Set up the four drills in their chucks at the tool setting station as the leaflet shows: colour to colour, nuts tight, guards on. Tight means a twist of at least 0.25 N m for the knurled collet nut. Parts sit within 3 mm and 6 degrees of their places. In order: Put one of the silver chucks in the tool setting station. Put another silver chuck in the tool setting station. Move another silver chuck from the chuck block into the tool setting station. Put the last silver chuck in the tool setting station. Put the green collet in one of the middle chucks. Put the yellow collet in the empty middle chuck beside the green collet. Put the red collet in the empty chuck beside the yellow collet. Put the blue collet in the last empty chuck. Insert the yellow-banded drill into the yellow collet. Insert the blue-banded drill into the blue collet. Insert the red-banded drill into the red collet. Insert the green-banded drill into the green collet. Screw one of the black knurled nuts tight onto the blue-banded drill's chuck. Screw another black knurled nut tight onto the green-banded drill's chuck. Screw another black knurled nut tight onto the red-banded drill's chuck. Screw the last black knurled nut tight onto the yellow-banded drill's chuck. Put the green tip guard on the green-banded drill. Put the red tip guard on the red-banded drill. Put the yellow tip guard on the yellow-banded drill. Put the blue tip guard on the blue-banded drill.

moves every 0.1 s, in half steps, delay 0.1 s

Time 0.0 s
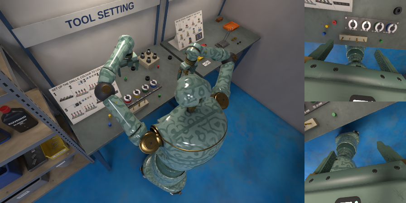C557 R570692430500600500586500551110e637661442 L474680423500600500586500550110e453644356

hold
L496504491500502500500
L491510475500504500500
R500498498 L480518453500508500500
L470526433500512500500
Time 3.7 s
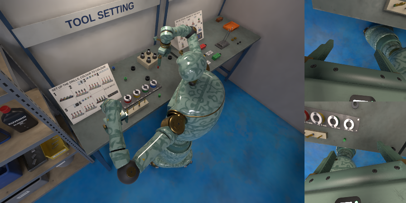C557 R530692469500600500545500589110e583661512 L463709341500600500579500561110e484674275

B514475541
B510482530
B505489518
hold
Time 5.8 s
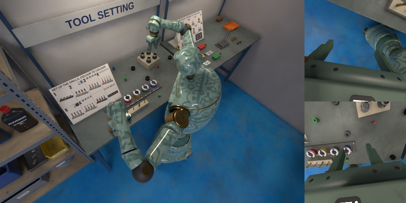C557 R515698506500600499573501568056e578667530 L468709338500600500571500570110e500674276

R487578595502560502500
R490594578502558500500
R492604559502554500500
R494606538502548502500
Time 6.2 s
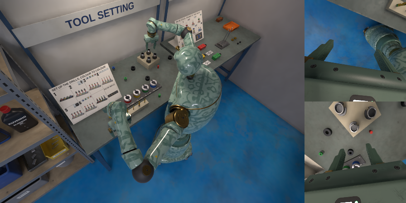C557 R512714527501600499596500529056e581675531 L468709339500600500571500570110e500674276

R496598521502540502500
R500576510500528502500
R500552502500516502500
R500526500
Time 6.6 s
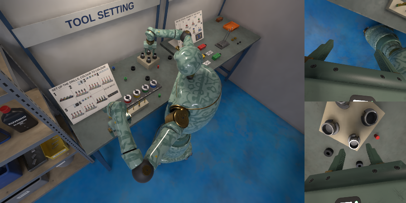C557 R511735533501600499600499500056e582682532 L468709339500600500571500570110e499674276

hold
hold
hold
R500502498500508500500
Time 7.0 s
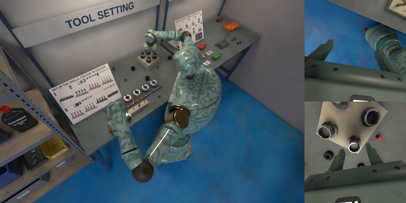C557 R511738533500600500600500497056e583683532 L468709339500600500571500570110e499674276

R498504498500518500500
R498506498500526502500
R498510498500530502500
R498520498500526500500
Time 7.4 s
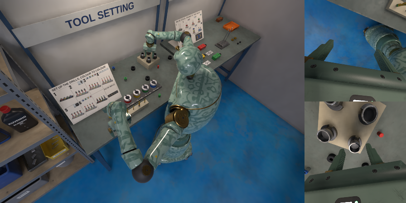C557 R510740533499600500598501482056e582683532 L468709339500600500571500570110e499674276

R498532498500520500500
R498538498500512500500
R500534498
R502520500
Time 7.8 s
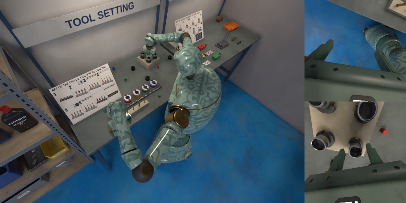C557 R510747533500600500595500469056e581686532 L468709339500600500571500570110e499674276

R502506500500500502460
R502500500500500500460
R500498500500500500460
R500498500500500500468
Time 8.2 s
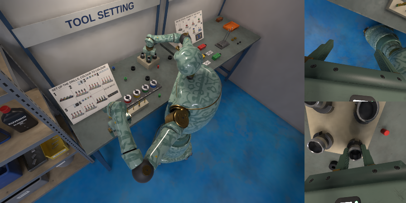C557 R510748533500600500595500469032e582686532 L468709339500600500571500570110e499674276

hold
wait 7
R502478498
R502458498
R500438500
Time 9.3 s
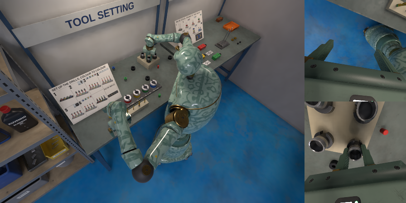C557 R510746532500600500595500469032e582686532 L468709339500600500571500570110e499674276

R501424496500496500500
R503422477500482500500
R508432451500466500500
R512446422500450500500
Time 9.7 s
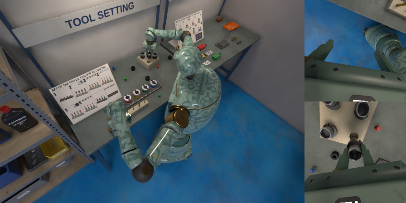C557 R510731529500600500598500479032e582682532 L468709339500600500571500570110e499674276

R515462397500438500500
R517476386500432500500
R519486384500428500500
R518492382500426498500
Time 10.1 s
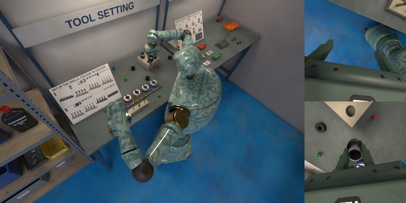C557 R514724507499600501597501525032e581679532 L468709339500600500571500570110e499674276

R518496382500426498500
R518500382498426498500
R519506384498430500500e436488487
R517516394498440500500
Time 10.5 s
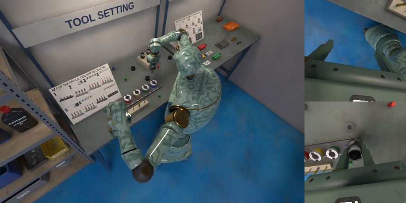C557 R518725482500600501569500573032e572678531 L468709339500600500571500570110e499674276

R514526411500452500500
R511532443500466498500
R506530472498480498500
R504518489
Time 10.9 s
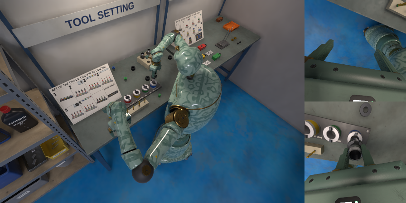C557 R520731466500600501542500591032e559678527 L468709338500600500571500570110e499674276

hold
R502496498500498500500
hold
hold
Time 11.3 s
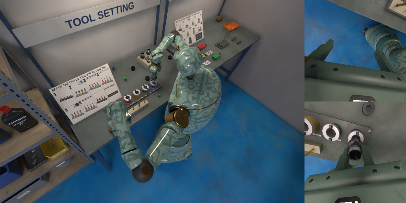C557 R520732465500600500540500592032e558679527 L468709339500600500571500570110e499674276

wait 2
R500500500
R500504502500502500500
R502508502
R502508502
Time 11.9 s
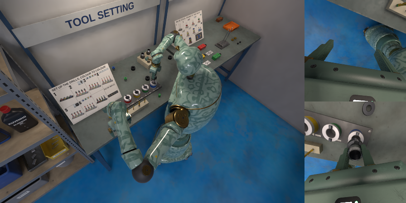C557 R520733465500600500541500591032e558680527 L468709339500600500571500570110e499674276

R500508500
R500506500
R502506502500502500500
R502508502
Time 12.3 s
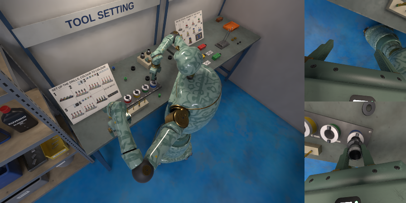C557 R520736466500600500541500591032e558681527 L468709339500600500571500570110e499674276

R502508500
R500508500
R500508500
R502508500
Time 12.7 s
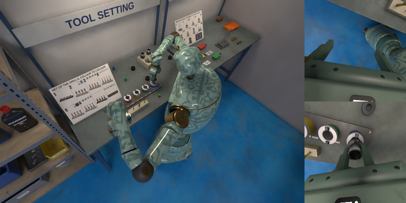C557 R520738466500600500542500591032e558683527 L468709339500600500571500570110e499674276

R502508500
R502506500
R500506500
R500508500
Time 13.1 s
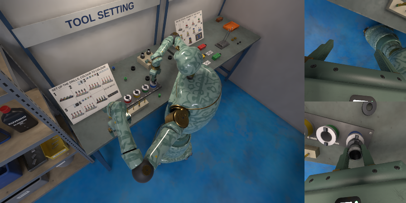C557 R521741466500600500542500591032e559684527 L468709339500600500571500570110e499674276

R502508500
R502508500
R502508500
R500508500
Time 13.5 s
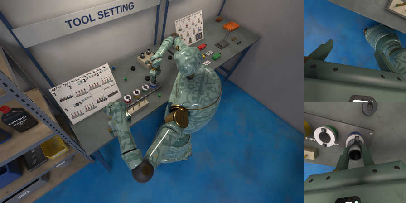C557 R521743466500600500542500591032e559685527 L468709339500600500571500570110e499674276

R500504500
R502502500
R502502500
hold
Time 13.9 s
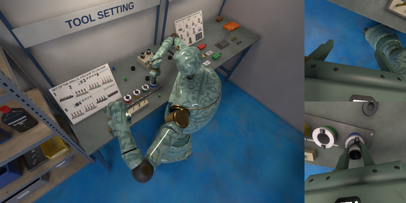C557 R520745466500600500542500591032e559686527 L468709339500600500571500570110e499674276

R500500500
R500502500
hold
R500504500
R502506500
R500496500
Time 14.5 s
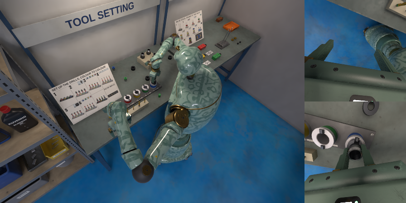C557 R520746466500600500542500591032e558686527 L468709338500600500571500570110e499674276

hold
hold
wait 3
R502500500500500500515
R502500500500500502514
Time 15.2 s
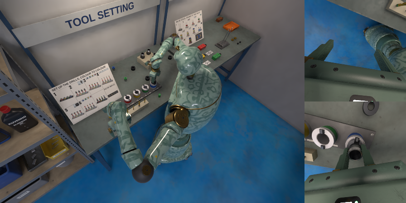C557 R520746466500600500542500591032e558686527 L468709339500600500571500570110e499674276

hold
hold
hold
hold
R500488500
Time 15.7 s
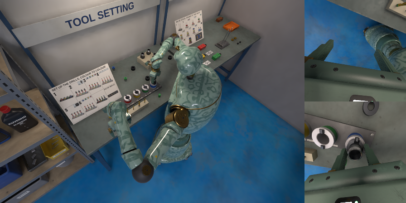C557 R521746466499600500542500591046e559686527 L468709339500600500571500570110e499674276

R500476500
R502462500
R501452506500504500510
R504456538500516498500
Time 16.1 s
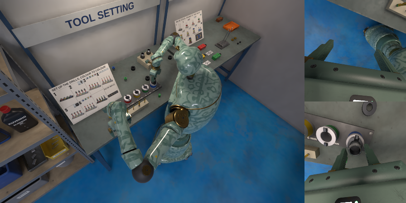C557 R521740466499600500542501591046e559684527 L468709339500600500571500570110e499674276

R506468576500532498500
R508480607500548500500
R507488623500558500500
R506492629502564500500
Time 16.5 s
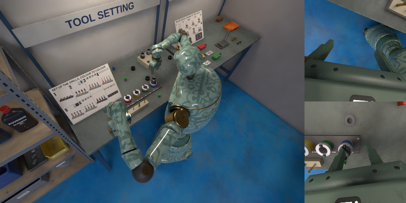C557 R522733484499600499566501575056e573681531 L468709339500600500571500570110e500674276

R507496631502568500500
R509498631502570500500
R509500631502570500500
R508502629502568500500
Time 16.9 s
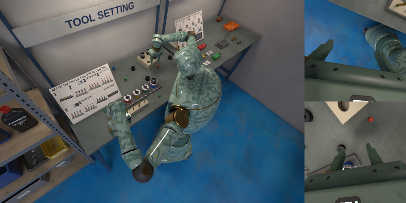C557 R523733513500600499594501533056e591681532 L468709338500600500571500570110e500674276

R508506627502566500500
R507510623502558500500
R506514609502548500500
R504520577504534501500
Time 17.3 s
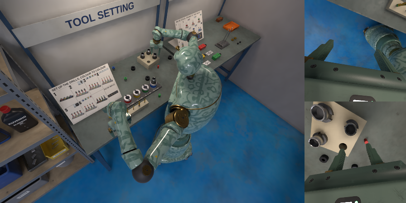C557 R525734540500600499599500487056e596682531 L468709339500600500571500570110e500674276

R503524544504520501500
R502516518
R499504504
hold
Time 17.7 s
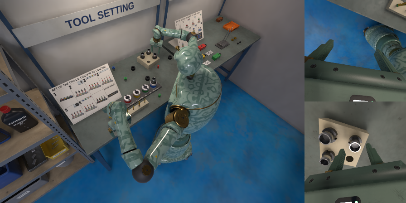C557 R525738548499600500597501475056e595683531 L468709339500600500571500570110e499674276

hold
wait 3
R500502500
hold
hold
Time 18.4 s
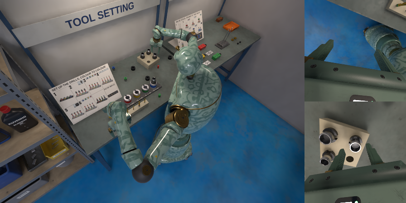C557 R525738548499600501597501475056e595683531 L468709339500600500571500570110e499674276

hold
R502518498
R501536496498500498500
R501544496
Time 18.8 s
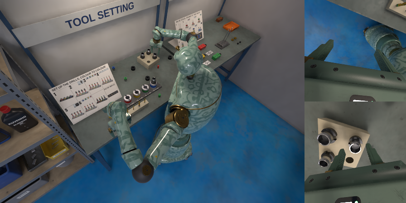C557 R525741548500600500597500475056e595683531 L468709338500600500571500570110e499674276

R500542498
R500524500
R500506500500500500460
R502500500500500500460
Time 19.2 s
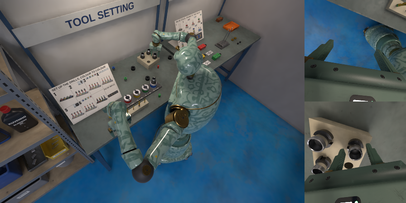C557 R525748548500600499597500475054e594685531 L468709339500600500571500570110e499674276

R502500500500500500462
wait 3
R502488500
R502472500
R498452498
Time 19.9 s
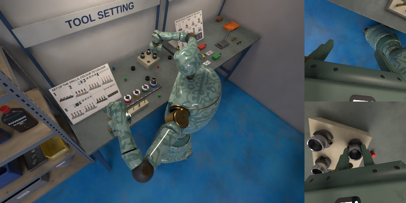C557 R525748548501600499597499475032e594685531 L468709339500600500571500570110e499674276

R500438498
R500436498
R499438494
R491450467500502500500
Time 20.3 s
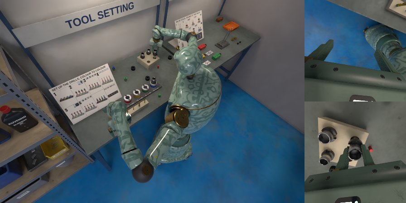C557 R525736547500600499597499475032e595683531 L468709339500600500571500570110e499674276

R484464434
R479478406500502500500
R475490391500504500500e478494503
R474496385500504500500e468492503
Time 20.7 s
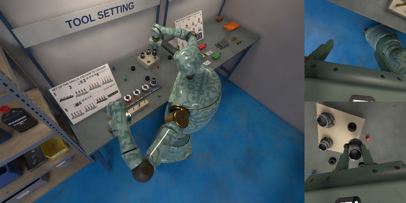C557 R522729535500600500596500473032e593682531 L468709339500600500571500570110e499674276

R474496385500504500500e460494502
R474496385498504500500
R472496383498504500500
R474498383498504500500
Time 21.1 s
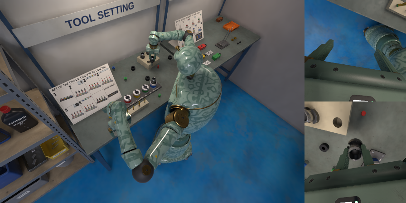C557 R516728510500600500595500470032e584681532 L468709339500600500571500570110e499674276

R474496383500504500500
R474496385500504500500
R474496385498504500500
R474498383498504500500
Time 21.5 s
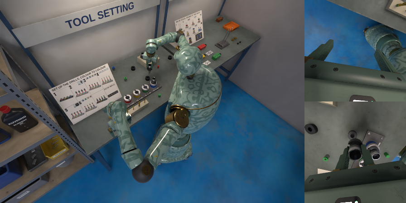C557 R510728485501600501594500467032e565681529 L468709339500600500571500570110e499674276

R474498385498504500500
R476500393
R479502408500502502500
R487512439
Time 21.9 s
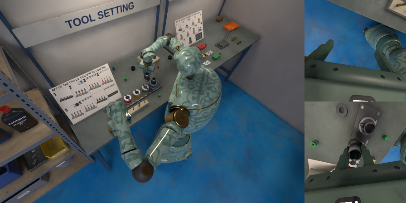C557 R505729460501600500594499465032e544683520 L468709339500600500571500570110e499674276

R495520468498502500500
R498514488
hold
hold
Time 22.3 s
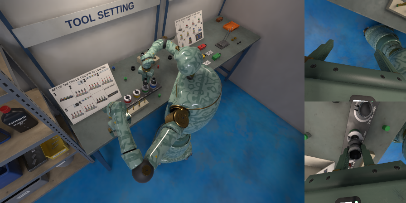C557 R503732452500600500593500463032e537686515 L468709339500600500571500570110e499674276

R502496500
hold
hold
hold
R502496500
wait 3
R502500500
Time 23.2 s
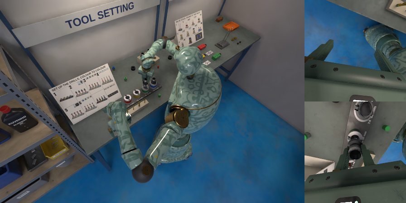C557 R503732452500600499593500464032e537686515 L468709339500600500571500570110e500674276

R502506502500502500500
R502508502
R500508500502502500500
R500508500
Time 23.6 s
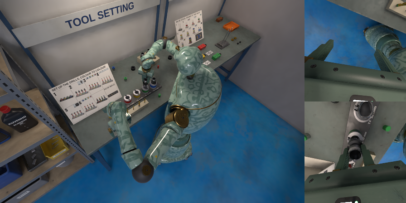C557 R503734452500600499593500463032e537687515 L468709339500600500571500570110e500674276

R502508500
R502506500500502502500
R502506500
R502508500
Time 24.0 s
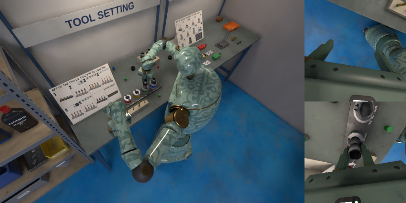C557 R503736452500600500592500461032e537688515 L468709339500600500571500570110e500674276

R500508500
R500508500
R502508500
R502506500
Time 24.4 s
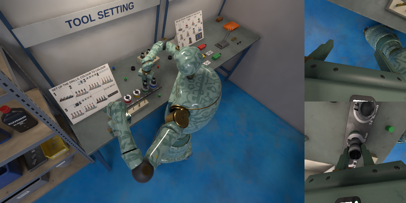C557 R503739452500600500592500461032e537689515 L468709339500600500571500570110e500674276

R502506500
R502508500
R502508500
R500508500
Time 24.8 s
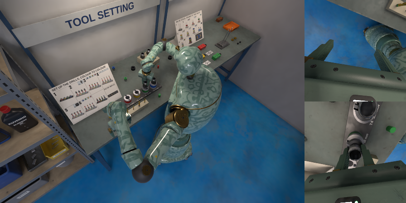C557 R503741452500600500592500461032e537691515 L468709339500600500571500570110e500674276

R500508500
R502508500
R502506500
R502506500
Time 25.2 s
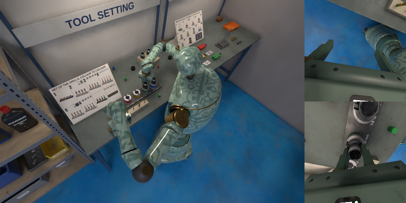C557 R503744452500600500592501461032e538692515 L468709339500600500571500570110e500674276

R502508500
R500506500
hold
R500504500
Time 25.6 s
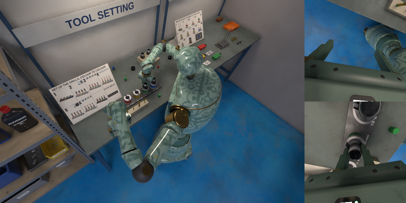C557 R503746452500600500592500461032e538693515 L468709339500600500571500570110e500674276

hold
R500496500500500500500
hold
hold
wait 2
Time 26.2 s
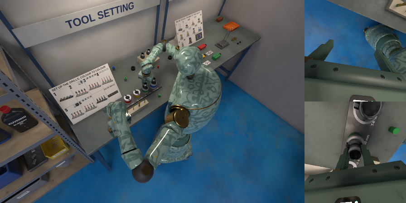C557 R503746452500600500592500461032e538693515 L468709339500600500571500570110e500674276

hold
R502500500500500500515
hold
hold
hold
